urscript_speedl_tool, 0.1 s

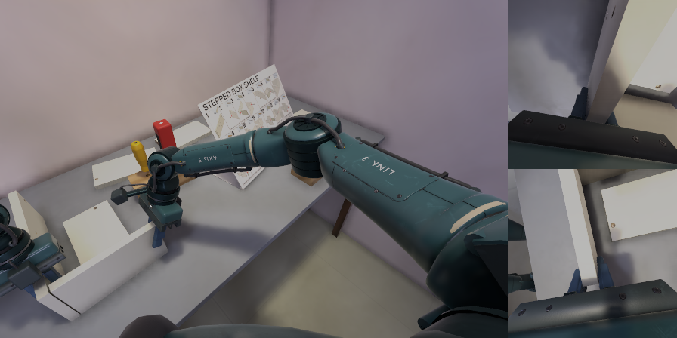R -242 510 316, -30 91 -29, -69 0 72, 18. L -412 519 195, 16 97 -15, 71 -1 71, 18. Base. Head -22 42. Camera 580, 0 67 74, 100 0 0

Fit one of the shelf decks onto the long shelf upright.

speedl(in_tool([-0.026, 0.001, -0.020, 0.01, -0.24, -0.04]), a=5) # right
rq_move(255) # right
speedl(in_tool([0.004, -0.043, -0.005, 0.24, 0.03, 0.08]), a=5) # left
rq_move(255) # left
set_base([0.000, 0.000, 0.00])
set_head([0.00, 0.00])
